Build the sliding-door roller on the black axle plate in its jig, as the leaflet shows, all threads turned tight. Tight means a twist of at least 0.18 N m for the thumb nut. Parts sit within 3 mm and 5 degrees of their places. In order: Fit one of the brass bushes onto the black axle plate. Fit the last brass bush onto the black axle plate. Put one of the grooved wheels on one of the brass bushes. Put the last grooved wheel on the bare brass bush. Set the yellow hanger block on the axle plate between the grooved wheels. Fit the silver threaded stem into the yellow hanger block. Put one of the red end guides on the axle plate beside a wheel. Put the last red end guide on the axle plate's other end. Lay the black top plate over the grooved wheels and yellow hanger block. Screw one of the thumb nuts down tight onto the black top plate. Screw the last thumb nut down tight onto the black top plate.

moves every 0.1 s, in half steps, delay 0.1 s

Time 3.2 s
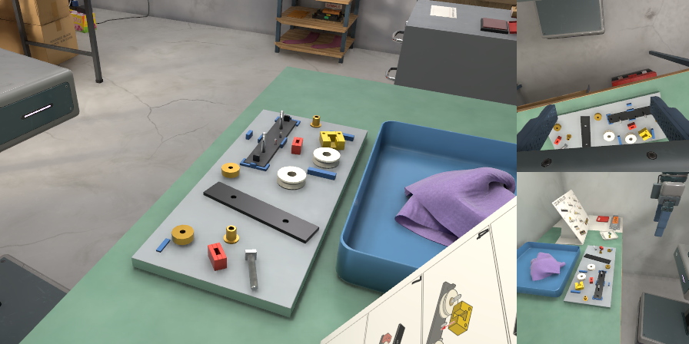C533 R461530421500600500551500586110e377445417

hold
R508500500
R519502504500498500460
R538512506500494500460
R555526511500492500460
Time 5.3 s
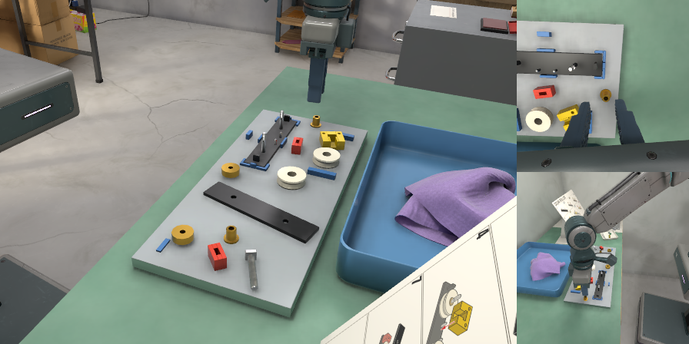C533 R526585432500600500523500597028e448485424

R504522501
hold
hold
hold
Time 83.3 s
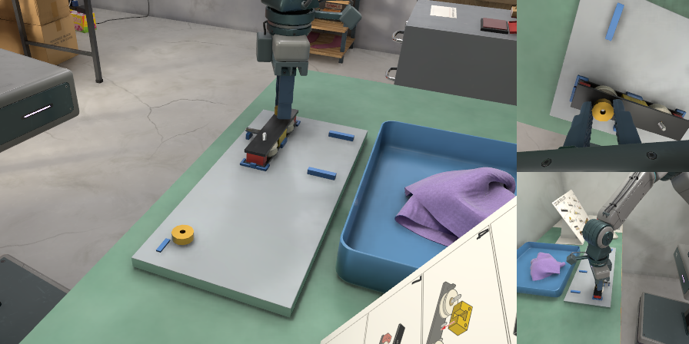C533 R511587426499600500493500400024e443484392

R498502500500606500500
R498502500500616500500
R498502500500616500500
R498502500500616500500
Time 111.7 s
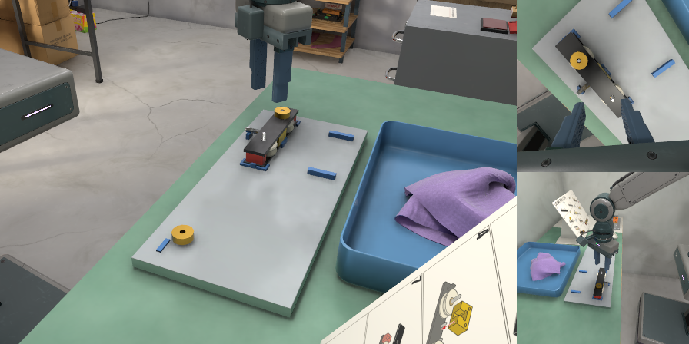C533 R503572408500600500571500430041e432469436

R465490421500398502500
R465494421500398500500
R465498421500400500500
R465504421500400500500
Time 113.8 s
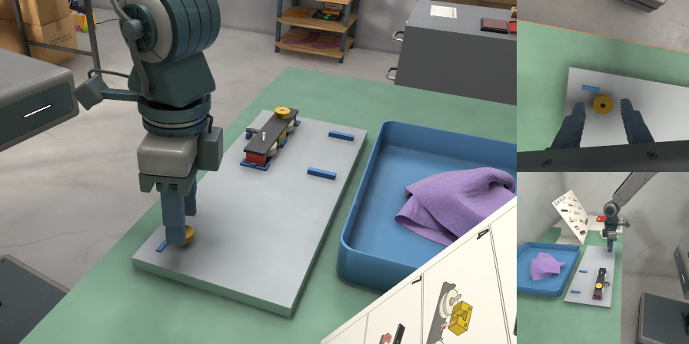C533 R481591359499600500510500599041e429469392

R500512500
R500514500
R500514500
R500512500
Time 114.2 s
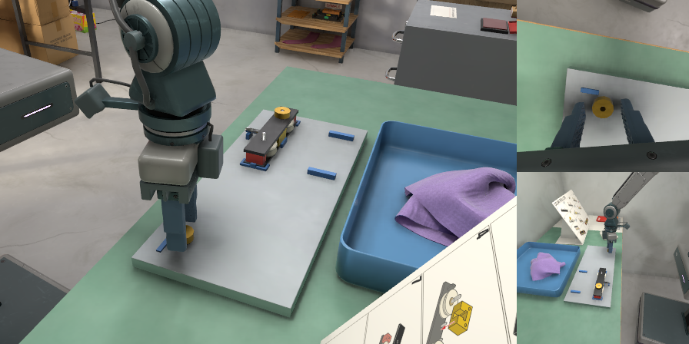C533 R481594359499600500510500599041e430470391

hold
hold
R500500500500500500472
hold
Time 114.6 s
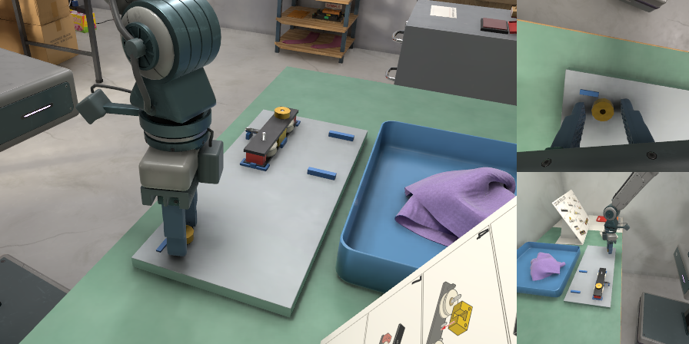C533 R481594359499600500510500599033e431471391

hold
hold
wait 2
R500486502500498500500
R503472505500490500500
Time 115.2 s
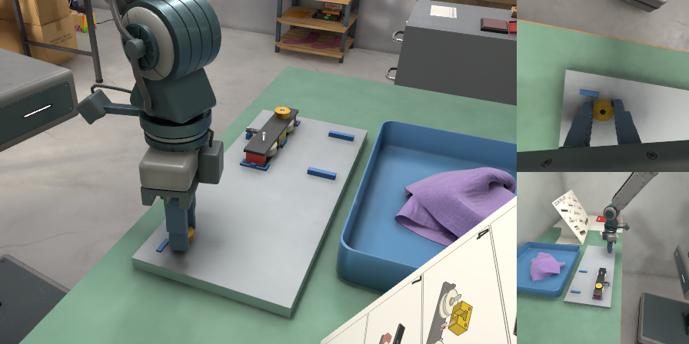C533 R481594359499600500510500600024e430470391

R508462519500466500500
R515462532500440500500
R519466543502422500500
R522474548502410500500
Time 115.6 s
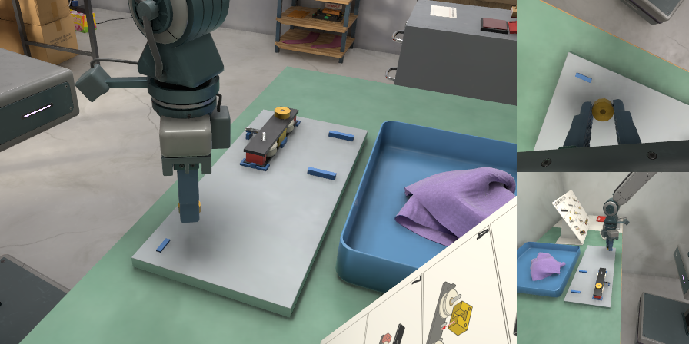C533 R484586365500600500470500595024e426466392

R525480552500406500500
R525484552500406500500
R525488552500404500500
R523492552502404500500
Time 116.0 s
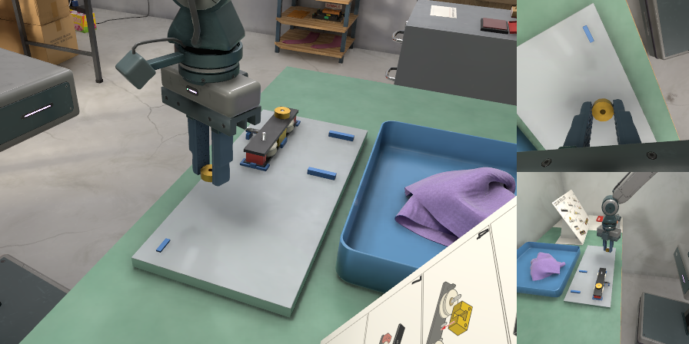C533 R489582376499600500415499553024e425466392

R525494552502406498500
R525494552500406498500
R523496550500404500500
R523498552500404500500
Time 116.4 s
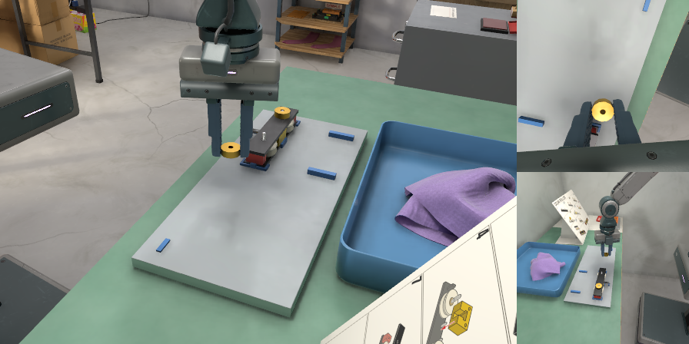C533 R495581387500600500401500484024e426467390

R525500552500406498500
R525500552500406500500e516514497
R525502550500404500500e520518496
R525504550500406500500
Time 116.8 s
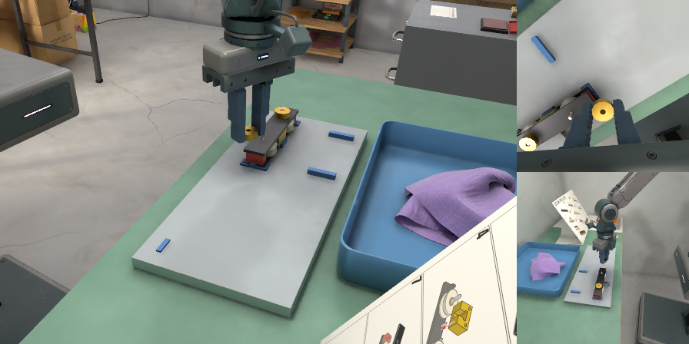C533 R499581397500600500429500429024e428469389

R520508545500418500500
R516510538502432500500
R512510526502452498500
R508510517500470498500
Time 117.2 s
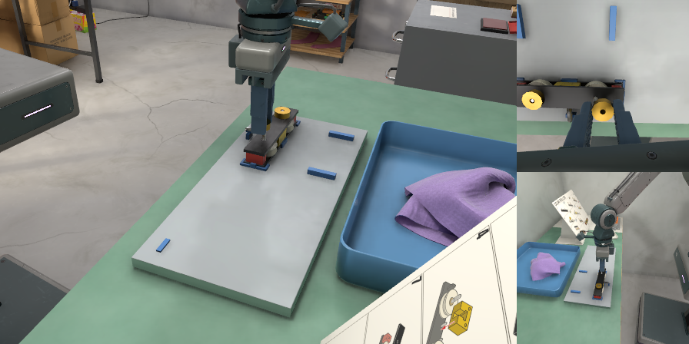C533 R504583407500600501482501402024e433474387

R504506509500484500500
hold
R500500498
hold
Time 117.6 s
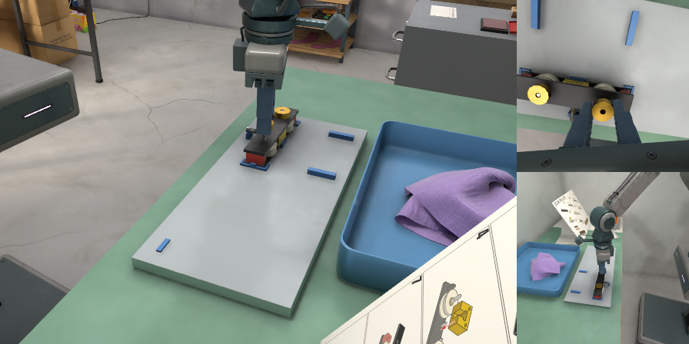C533 R504584408500600501489501401024e434475387

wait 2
R500502500
R500506500
R500508500
R498510500
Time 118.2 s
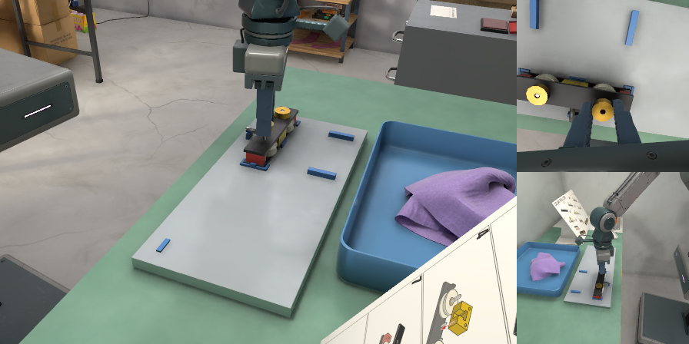C533 R504585408500600501489501401024e434476387

R500510500
R500508500
R500506498
hold
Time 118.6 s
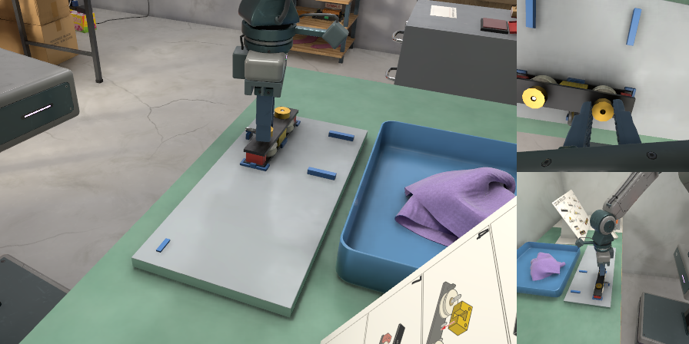C533 R504587408500600501489501401024e435477387

hold
R500502500500530500500
R500502500500564502500
R500502500500590502500
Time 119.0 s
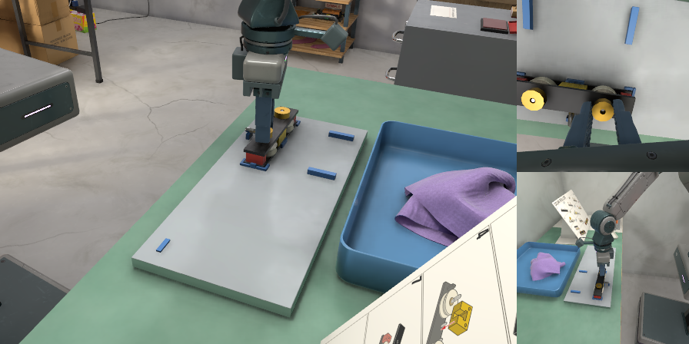C533 R504587408500600501474501403024e435476389

R500502500500608500500
R500502500498616500500
R500502500500616502500
R500502500500616500500
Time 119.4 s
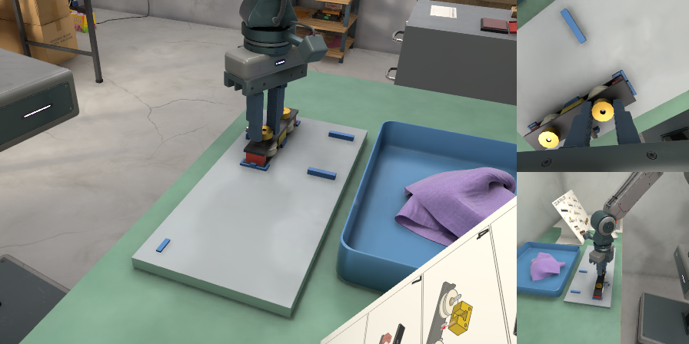C533 R504587408500600500419500442024e436474395

R500502500500616500500
R500502500500616500500
R500502500500616500500e504496546
R500502500500616500500
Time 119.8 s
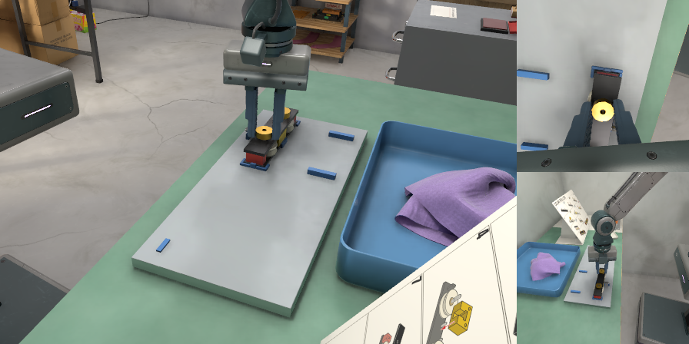C533 R504587408500600501403500524024e436472403

R500502500500616500500
R500502500500616500500
R500502500500618500500
R500502500500618500500
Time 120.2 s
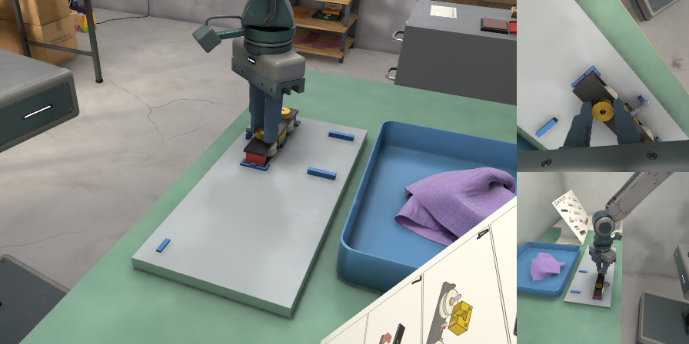C533 R504587408500600500465500594024e437472414

R500502500500616500500
R500502500500616500500
R500502500500616500500
R500502500500616500500e505508546
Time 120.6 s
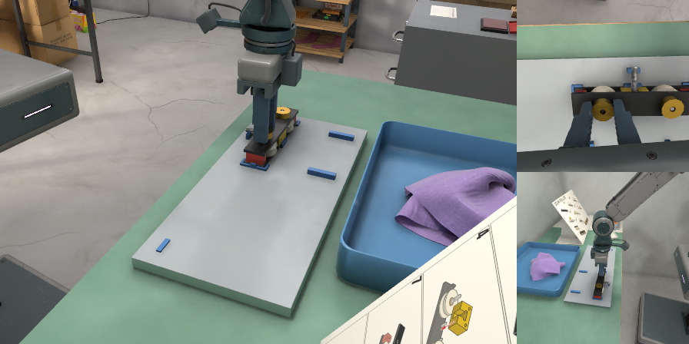C533 R504587408500600500550500587024e438472422

R500502500500616500500
R500502500500616500500
R500502500500616500500
R500502500500616500500
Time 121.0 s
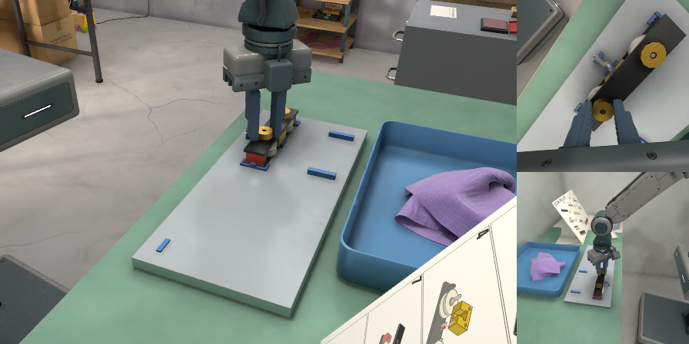C533 R504587407499600500598501518024e439475431

R500502500500616500500
R500502500500616500500
R500502500500616500500
R500502500500616500500e505524546
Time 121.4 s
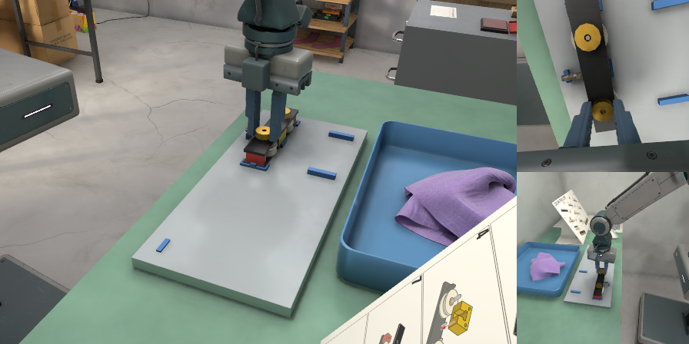C533 R504587407499600500578501437024e440478439

R500502500500616500500
R500502500498616500500
R500502498498614500500
R500502498500600500500
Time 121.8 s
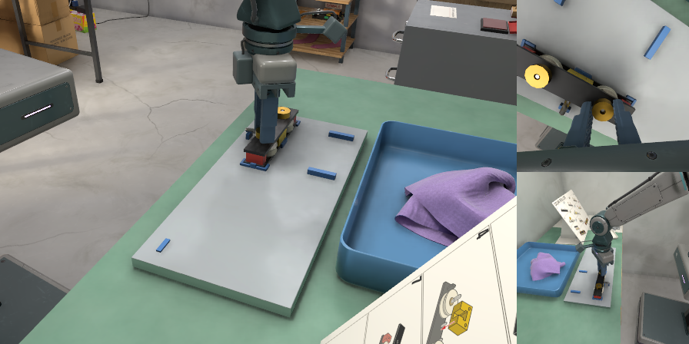C533 R504587407499600500513500401024e441482447

R500502498500582500500
R500502500500548500500
hold
hold
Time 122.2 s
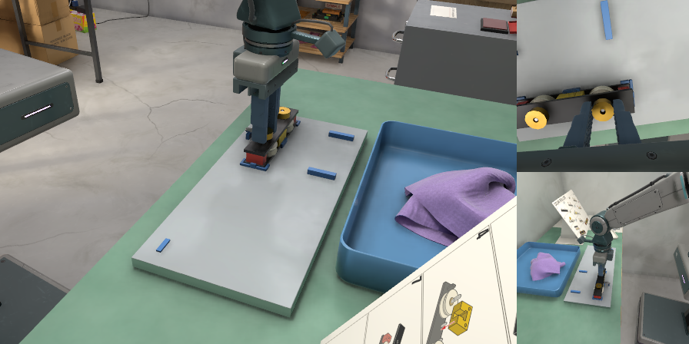C533 R504587407500600500455500411024e441486452

hold
R500502500500500500510
hold
hold
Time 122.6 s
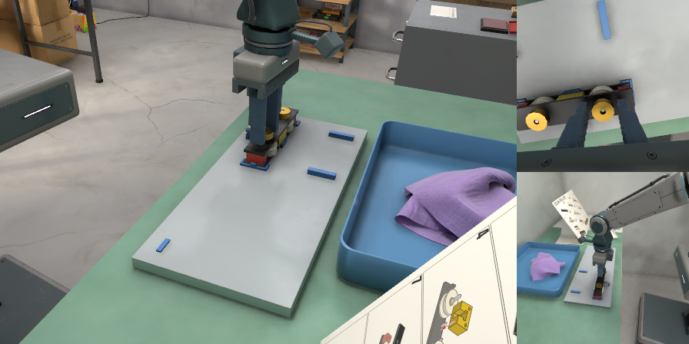C533 R504588407500600500454500411034e441486452

hold
R500498498500484500500
R500498498500454500500
R500498500500424500500
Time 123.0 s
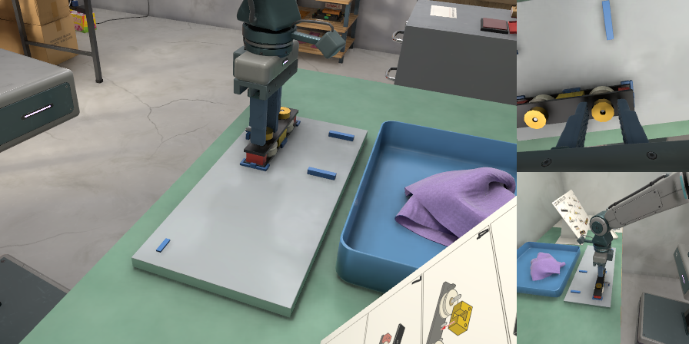C533 R504588407499600500469500405034e441485450

R500498500500400500500
R500498500500386500500e495478468
R500498500500382500500
R498500500500382500500
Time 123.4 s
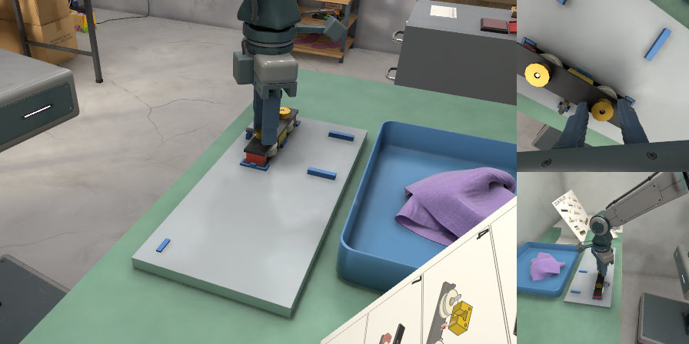C533 R504587407499600500547500412034e440480443

R500500500500382500500
R500500500500384500500
R500498500502384500500
R500498500502382500500
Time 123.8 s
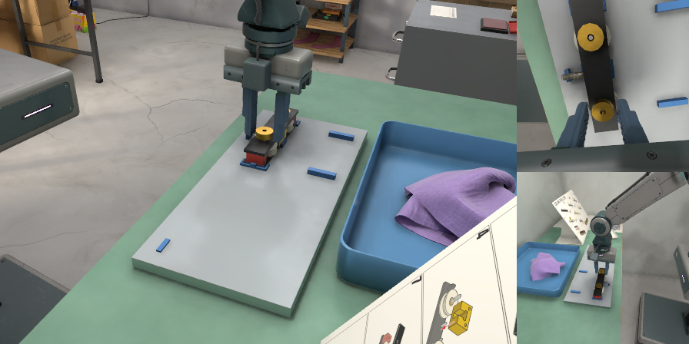C533 R504587408500600500598500479034e439476434

R500500498500382500500
R500500500500382500500
R498500500500382500500
R500500500500384500500
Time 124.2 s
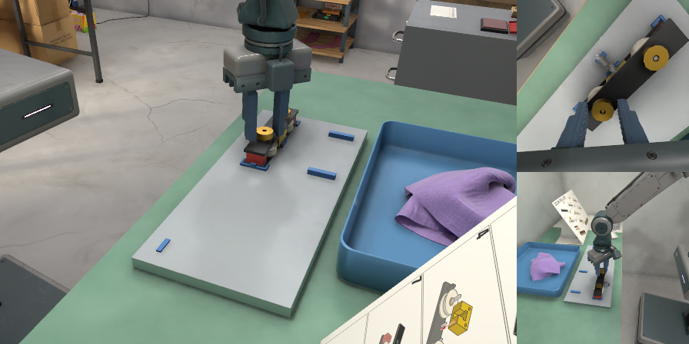C533 R504587408500600500584500554034e438473427

R500500500500384500500
R500500500500382500500e497496468
R498500498500382500500
R498500500500382500500
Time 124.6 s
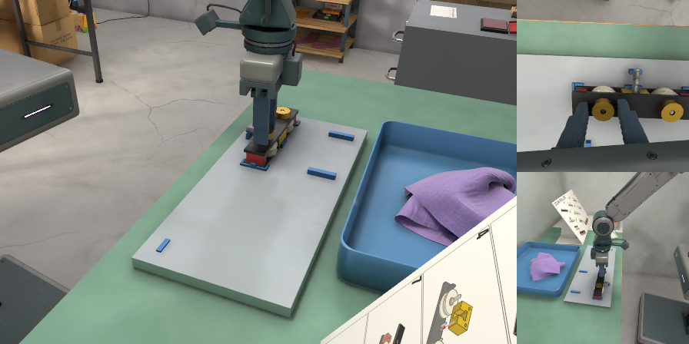C533 R504587408500600500502500600034e437472417

R500498500500382500500
R502498500500382500500
R500500500500384500500
R500502498500384500500
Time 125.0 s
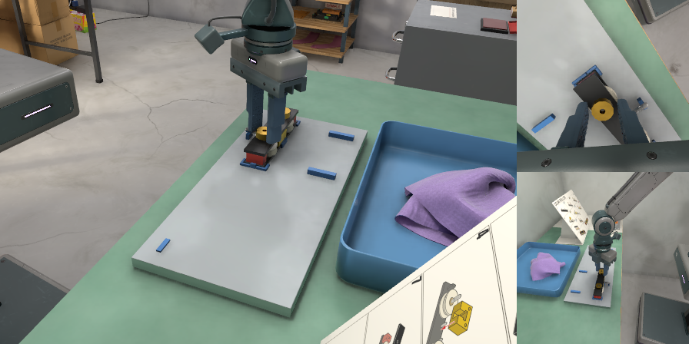C533 R504587408500600500431500573034e436471411

R500500498500382500500
R500500500500382500500
R500500500500382500500
R500500500500384500500
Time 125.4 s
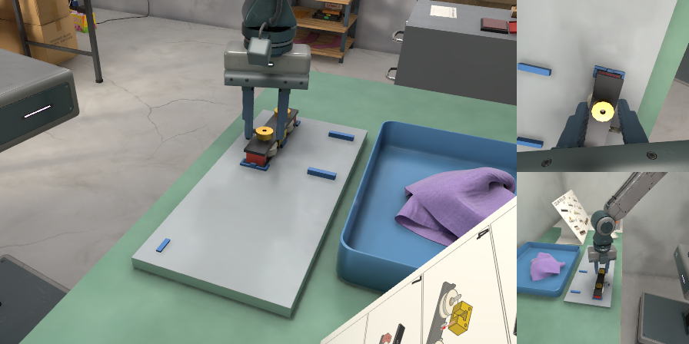C533 R504587408500600500402500483034e436473399

R500500500500384500500
R500500500500392500500
R500500500500406500500e501508473
R500500500500434500500
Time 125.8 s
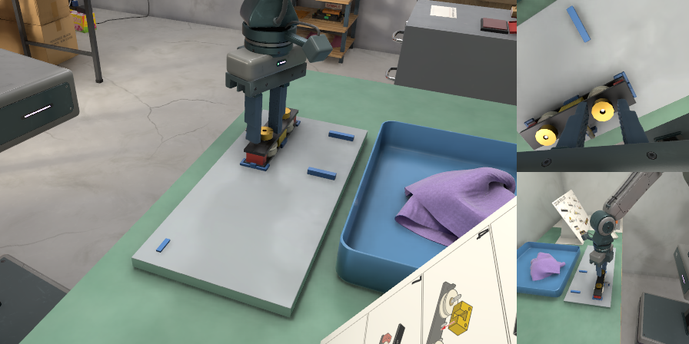C533 R504587408500600500437500422034e436475393

R498500500500470500500
hold
R500500500500500500500
hold
R500500500500500500477
hold
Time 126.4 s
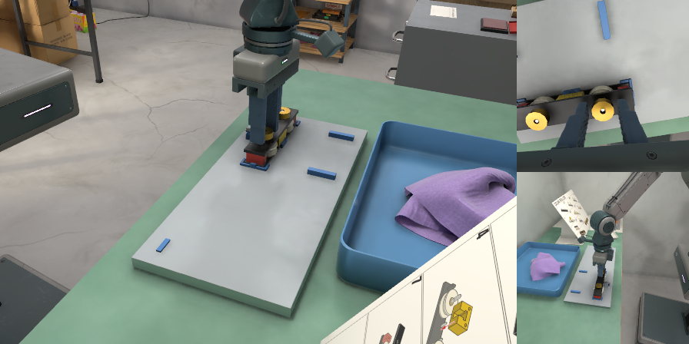C533 R504587408500600500455500411034e436475391

hold
hold
R500500500500518500500
R500502500500546500500
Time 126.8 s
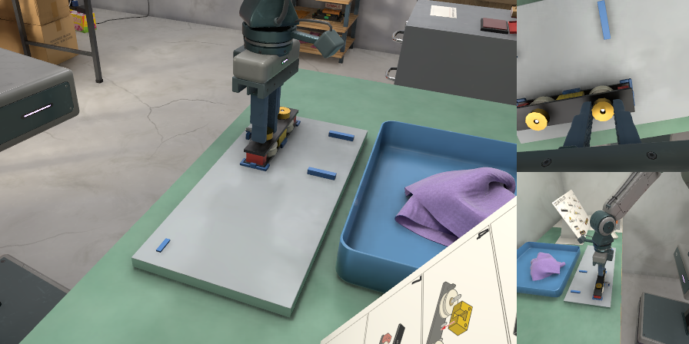C533 R504587408500600500455500411024e436475391

R500502500500576500500
R500502500500600500500
R500502500500614500500
R500502500500618500500
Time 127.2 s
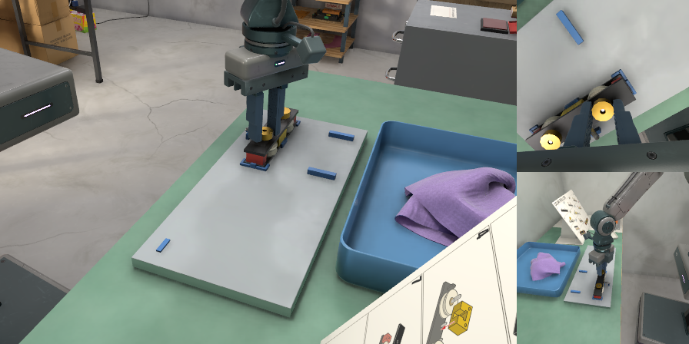C533 R504587408500600500417500445024e436474396

R500502500500618500500
R500502500500616500500
R500502500500616500500
R500502500500618500500e504498546
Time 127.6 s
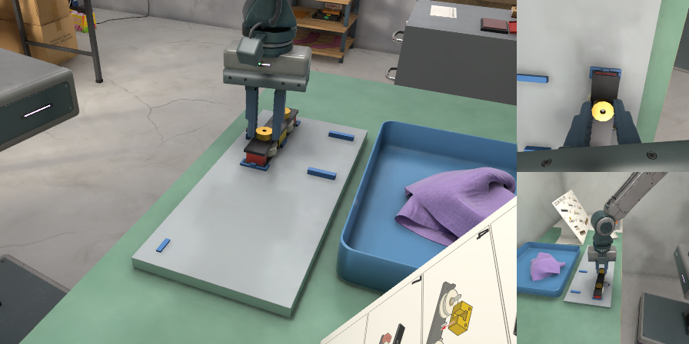C533 R504587408500600500404500529024e436472404

R500502500500618500500
R500502500500618500500
R500502500500618500500
R500502500500618500500
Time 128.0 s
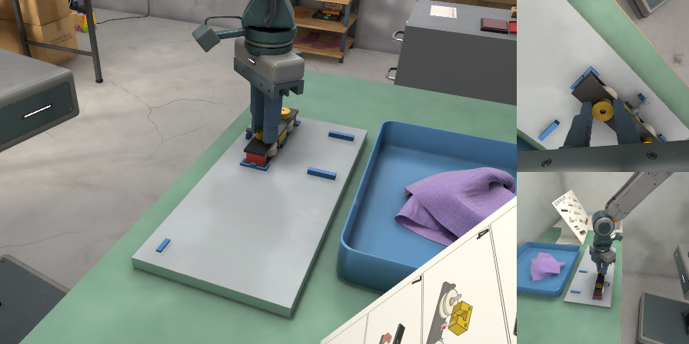C533 R504587408500600500471500596024e437472415

R500502500500618500500
R500502500500618500500
R500502500500618500500
R500502500500616500500
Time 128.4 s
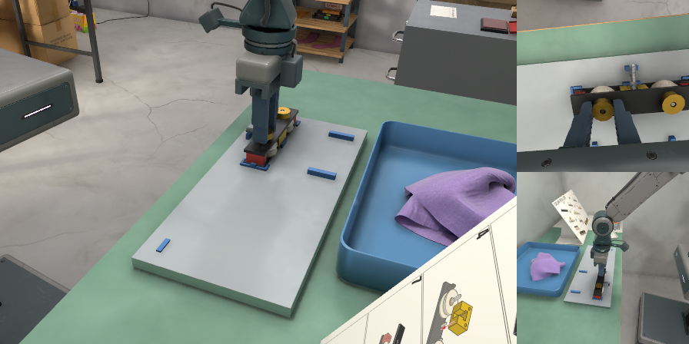C533 R504587407500600500556500583024e438473423

R500502500500616500500e506512548
R500502500500618500500
R500502500500618500500
R500502500500618500500
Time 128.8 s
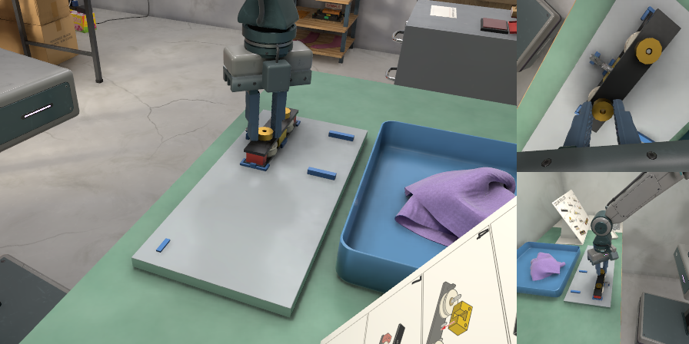C533 R504587407500600500599500510024e439475433

R500502500500618500500
R500502500500618500500
R500502500500618502500
R500502500500616502500
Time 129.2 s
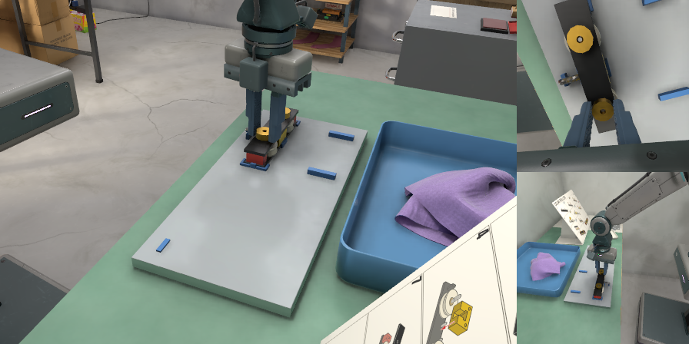C533 R504587407500600500571500430024e440479441

R498502500498616500500
R498502500498618500500e505528544
R498502500500610500500
R500502498500594500500
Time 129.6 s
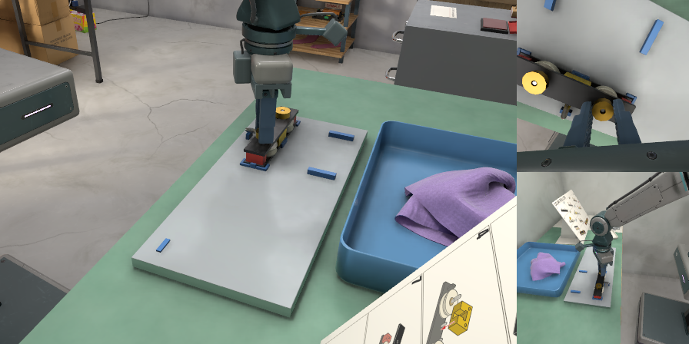C533 R504588407500600500492500400024e441484449

R500502498500566500500
R500502500500530502500
R500502500
R500502500500500500500
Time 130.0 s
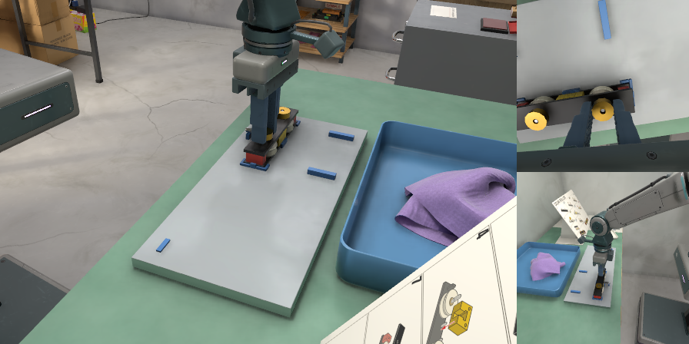C533 R504588407499600500455499411024e441486452

hold
hold
R500502500500498500510
hold
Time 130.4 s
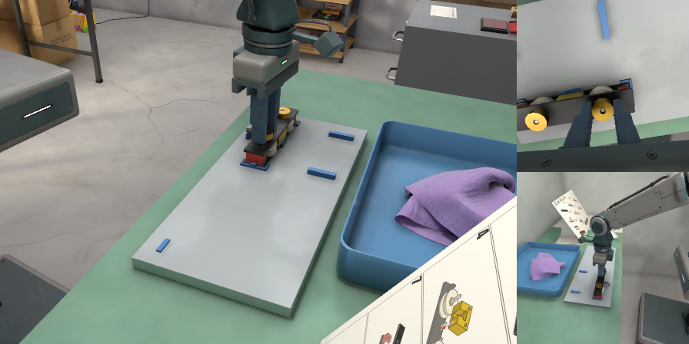C533 R504588407500600500454499411024e441486452

hold
hold
R500498498500484500500
R500498500500458500500
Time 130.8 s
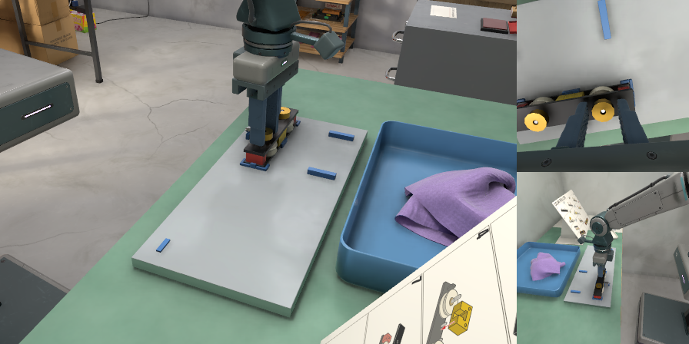C533 R504588407500600499456499410034e441486452

R500498500500428500500
R500498498500404500500e498482472
R500498500500392502500
R500500500500390500500
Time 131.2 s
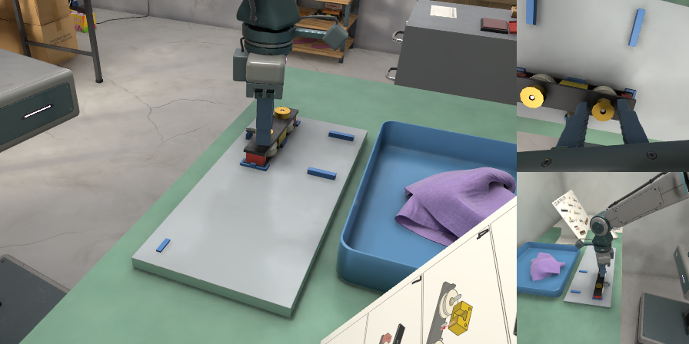C533 R504588407499600500513500401034e441482446

R500500500502388500500
R500500500502388500500
R500500500500388500500
R500498500500388500500
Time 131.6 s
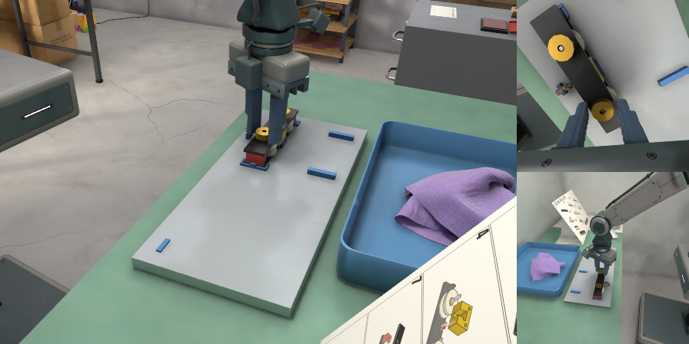C533 R504588407500600500582500443034e439477437

R498498500500388500500
R500500500500388500500
R500500500500388500500
R500500500500388500500
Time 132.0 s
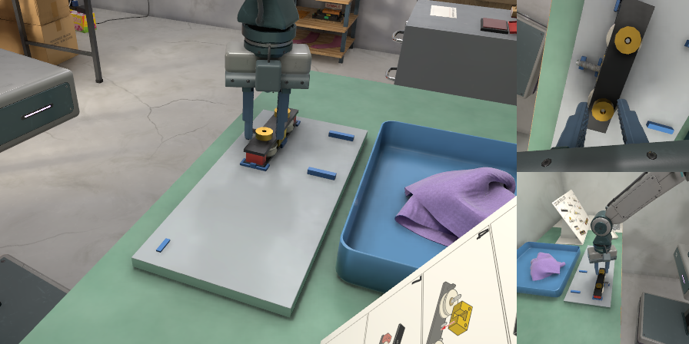C533 R504588407499600500599501513034e439475431

R498500500500390500500e497492468
R500500500500390500500
R500498500500388500500
R500500498500388502500
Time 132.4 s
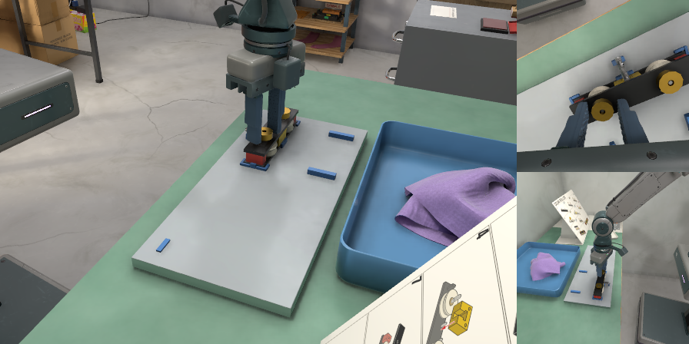C533 R504587408500600500549500587034e437472421

R500500498500388502500
R500500500500388500500
R498500500502388500500
R498500500500390500500
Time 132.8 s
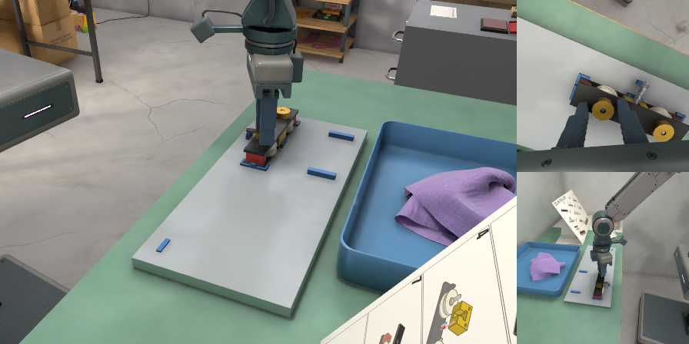C533 R504587408500600500467500594034e437472412

R502500498500390500500
R500500500500388500500
R500500500500388500500e497504468
R500500500500388500500
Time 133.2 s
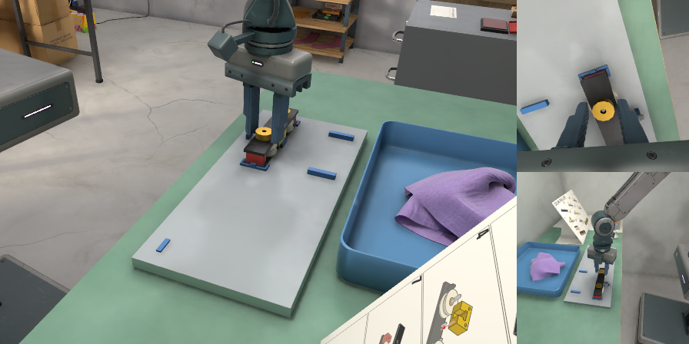C533 R504587408500600500408500539034e436472405

R500500500500388500500
R500500498500388500500
R500500500500388500500
R500500500500388500500
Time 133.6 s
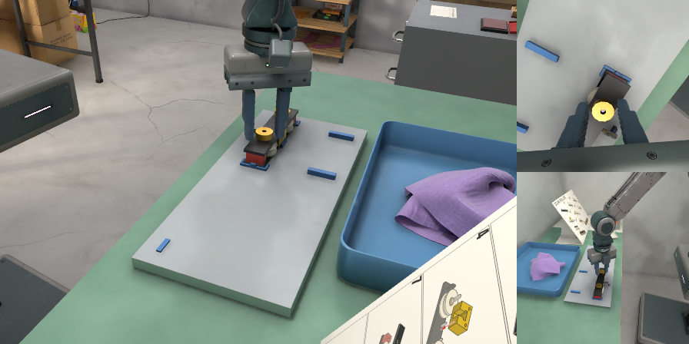C533 R504587408500600500409500458034e436474396

R500500500500390500500
R500500500500390502500
R500500500500396500500
R500502498502410500500e499510474
